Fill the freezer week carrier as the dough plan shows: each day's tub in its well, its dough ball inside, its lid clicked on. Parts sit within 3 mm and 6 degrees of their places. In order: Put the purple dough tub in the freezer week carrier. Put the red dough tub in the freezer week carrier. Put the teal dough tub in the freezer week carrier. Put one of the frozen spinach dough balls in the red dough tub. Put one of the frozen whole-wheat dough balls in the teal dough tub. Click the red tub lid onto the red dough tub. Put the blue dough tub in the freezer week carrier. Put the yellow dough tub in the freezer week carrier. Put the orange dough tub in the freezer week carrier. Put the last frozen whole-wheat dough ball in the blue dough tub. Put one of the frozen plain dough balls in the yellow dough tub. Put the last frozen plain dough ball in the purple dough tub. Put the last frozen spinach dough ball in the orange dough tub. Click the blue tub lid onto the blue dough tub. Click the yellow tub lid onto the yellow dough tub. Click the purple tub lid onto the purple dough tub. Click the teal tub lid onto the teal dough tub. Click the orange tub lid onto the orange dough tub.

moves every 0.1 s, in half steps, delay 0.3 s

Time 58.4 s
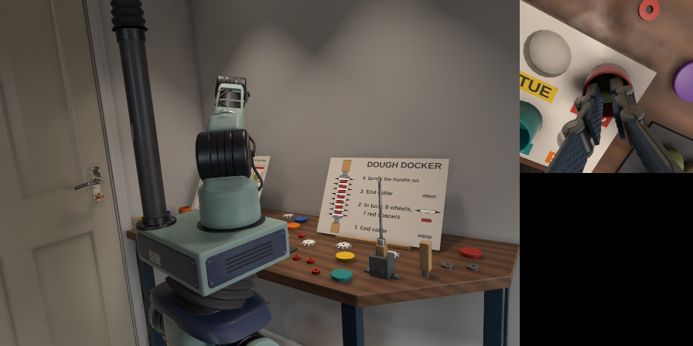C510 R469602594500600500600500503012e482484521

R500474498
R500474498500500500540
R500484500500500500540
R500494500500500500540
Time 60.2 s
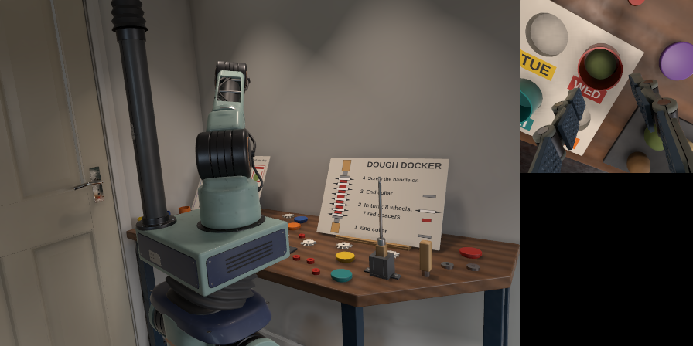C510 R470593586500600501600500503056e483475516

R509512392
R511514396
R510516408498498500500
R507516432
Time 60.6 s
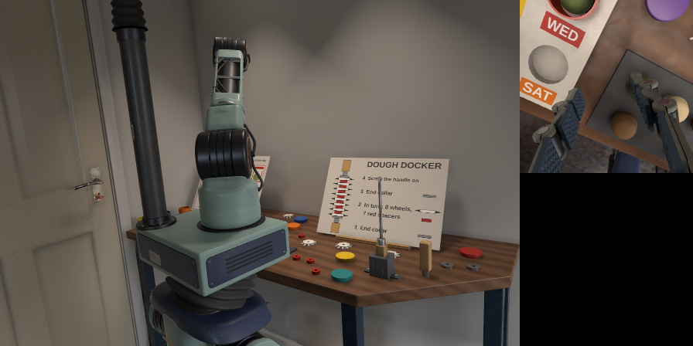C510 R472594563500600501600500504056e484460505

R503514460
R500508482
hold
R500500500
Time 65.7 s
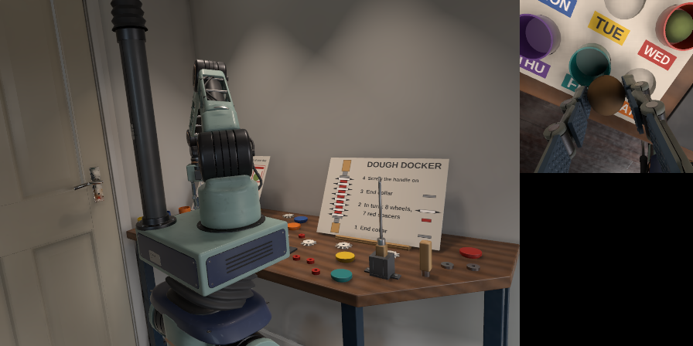C510 R439589586501600499600499503040e466477516

R500498502
hold
R500500500
hold
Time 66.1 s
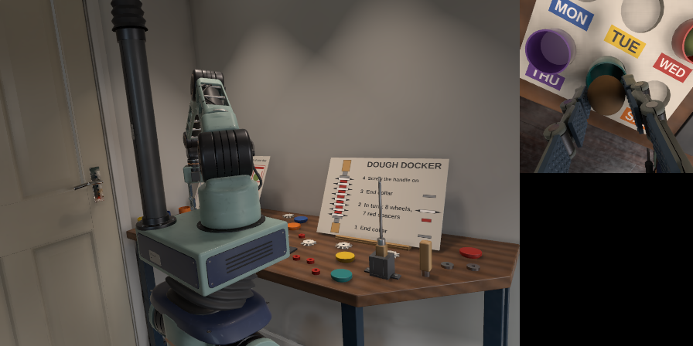C510 R437591589501600500600499503040e465479517

R500506500
R500514498
R500522498
R500526500
R500524502
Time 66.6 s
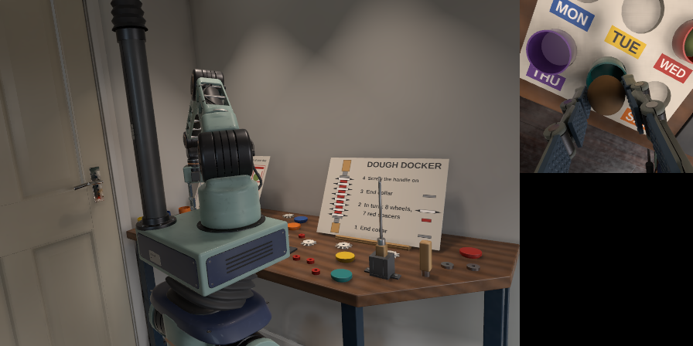C510 R437591589500600500600500503040e465479517

R500516500
R500508500
R500504500500500500526
hold
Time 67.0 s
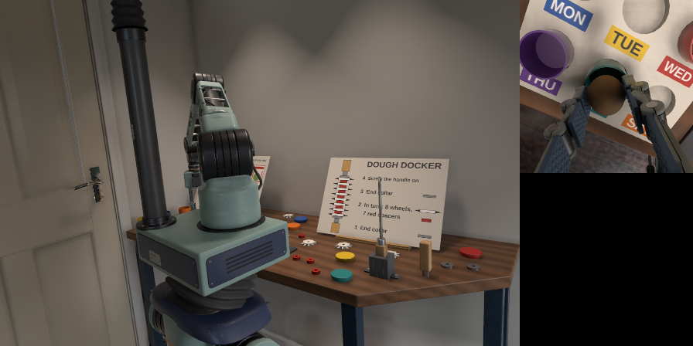C510 R437596589500600500600500503040e465482518

hold
hold
hold
hold
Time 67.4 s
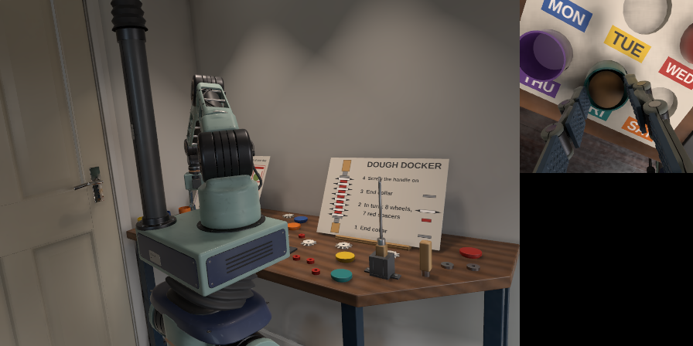C510 R437598589500600500600500503049e464482518

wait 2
R502500500500500500460
R504500501500500500460
R502500500500500500460
R500502500500500500460
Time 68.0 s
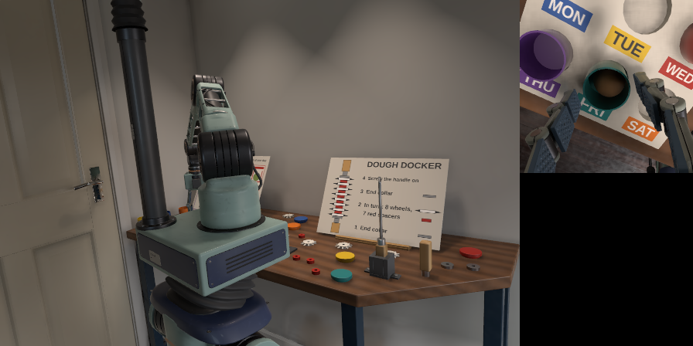C510 R437598589500600500600500503067e464482518

R500510500500500500465
R500518500
R500522500
R500520500
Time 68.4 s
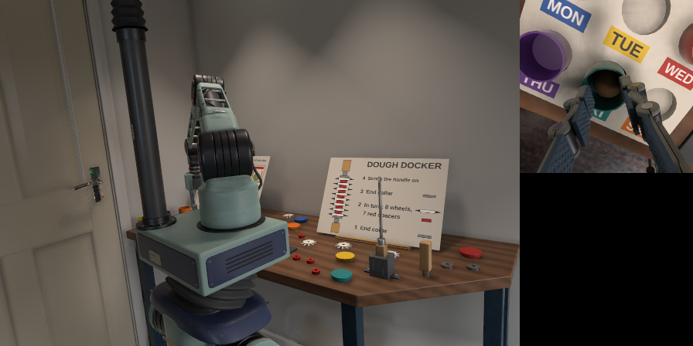C510 R437598589500600500600500503027e465482518

R496512499
R492510500
R492508500
R492504498
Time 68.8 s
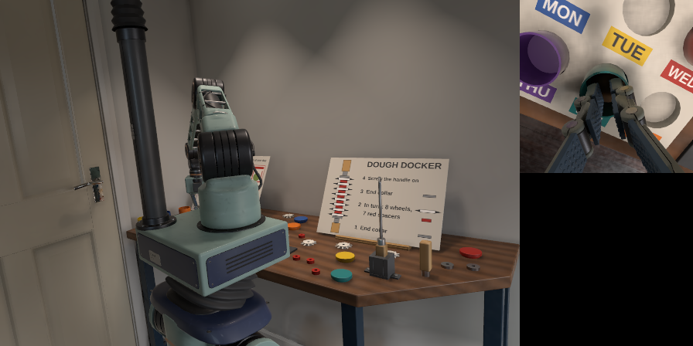C510 R437601589500600500600500503013e464484519

R497494497
R498484498
R500474500
R500474500500500502540
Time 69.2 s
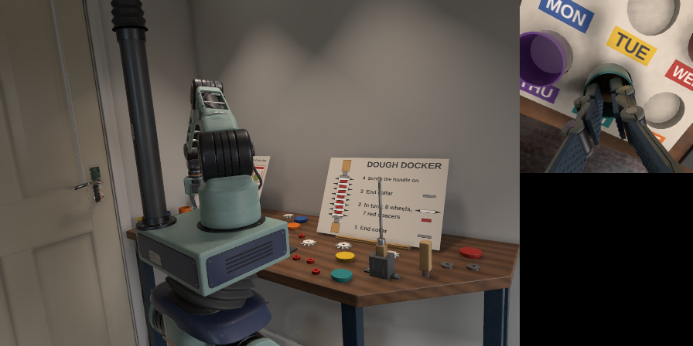C510 R436602589501600500600499503013e463485519

R498484500500500500540
R500494500500500500540
R500500500500500500540
R500500500500500500533
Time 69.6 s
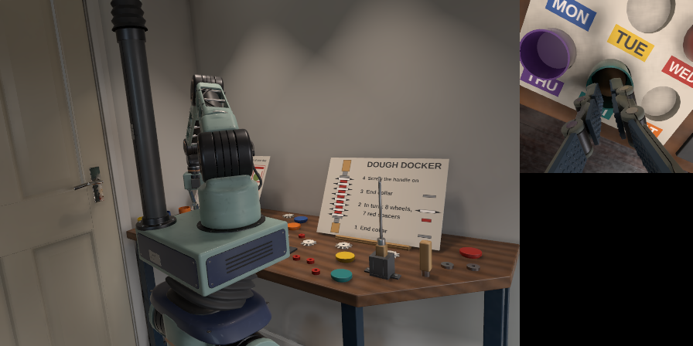C510 R436597589500600500600500503016e464482518

R500500500
hold
hold
hold
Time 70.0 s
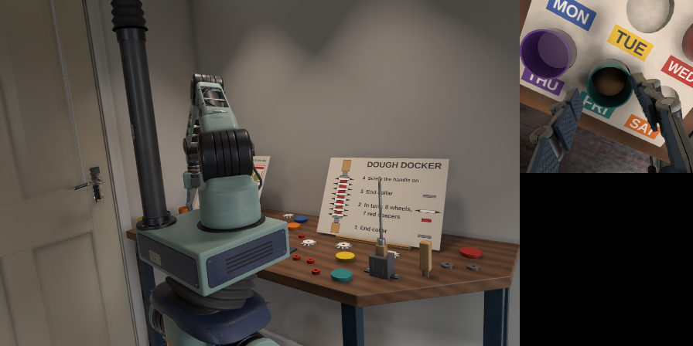C510 R436597589500600500600500504066e464482518

hold
R507486497500502500504
R521472490
R550470478502504500500
R577478468502506500500
R596486462502508500500
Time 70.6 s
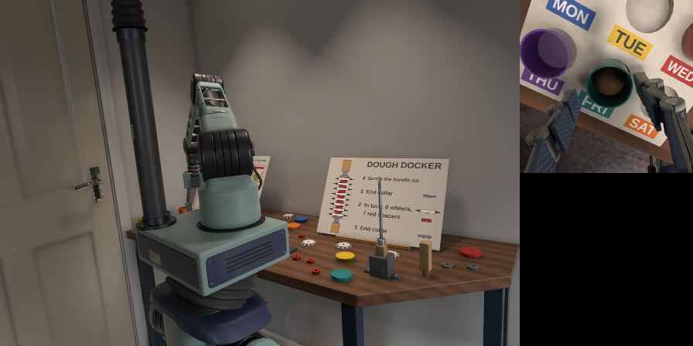C510 R436596588500600500600500503069e464481518

R601494459502506500500
R604498457502506498500
R602498457500508498500
R602498457500508500500
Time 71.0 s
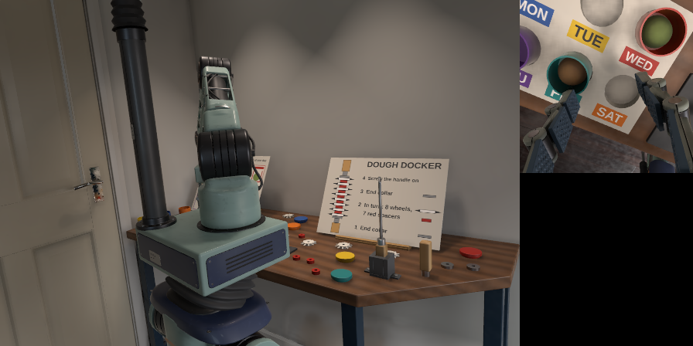C510 R454590581500600503600500498070e476467511

R604498457502506500500
R604498457502506498500
R602498457502508498500
R604498457502508498500
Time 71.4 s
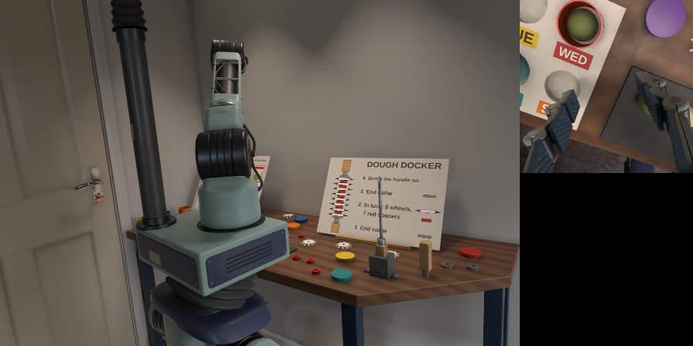C510 R474590573500600504600500493070e484461506

R606498458500506498500
R604498457500506498500
R602500457502508498500
R602500457502508500500
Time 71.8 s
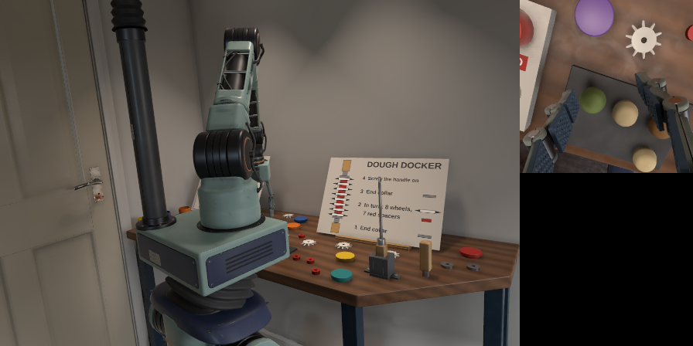C510 R497590564501600507599500488070e495455499

R604498457502508500500
R604498457502506498500
R602498457502506498500
R602498457502508498500
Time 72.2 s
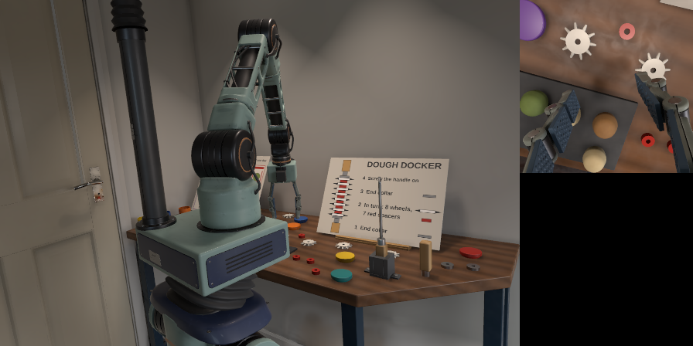C510 R519589554501600508599500483070e506453492

R604500457502508498500
R602500457502506498500
R604498457502508498500
R604498457502508498500
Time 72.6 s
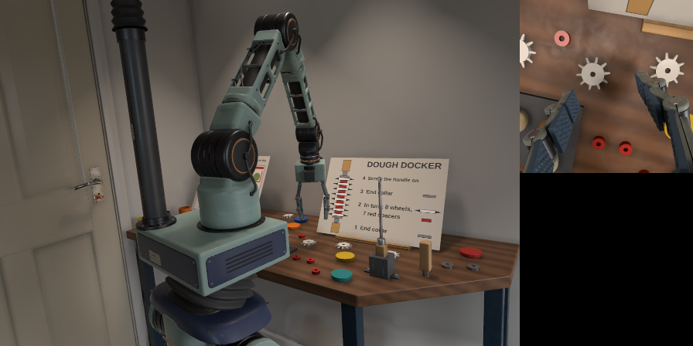C510 R542589545502599511597501478070e517453485

R602498457500506498500
R602498455502506498500
R604498457503508497500
R602500457503508497500
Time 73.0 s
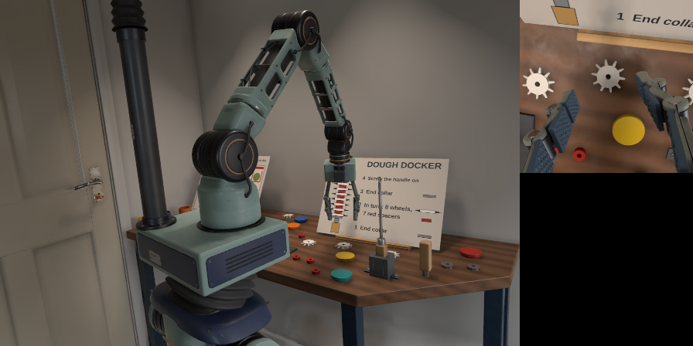C510 R565589536503599513596501472070e528455478

R604498457502508498500
R604498455502508498500
R604500455503508497500
R602500457503506497500
